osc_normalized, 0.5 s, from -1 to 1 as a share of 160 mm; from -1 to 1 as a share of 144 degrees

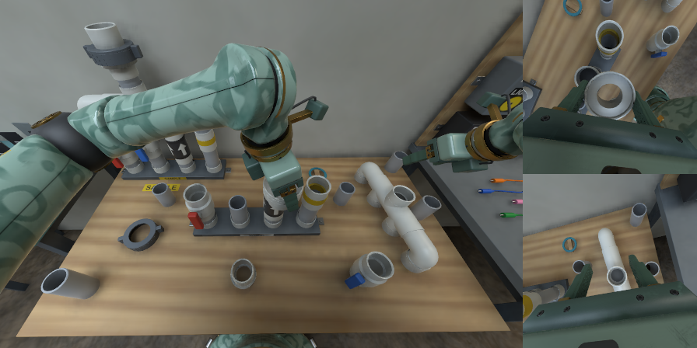R 504 -401 943, 51 2 -86, 1 -100 -2, 66. L 398 -44 978, 8 -25 -96, -96 -29 0, 75. Base. Head 0 50. Camera 184 0 1274, 64 0 -77, 0 -100 0

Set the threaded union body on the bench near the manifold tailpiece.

[0.000, 0.000, 0.000, 0.000, 0.000, 0.000, -0.20, -0.469, -0.174, -0.355, -0.001, 0.000, -0.080, -0.10, 0.000, 0.000, 0.000, 0.000, 0.000]
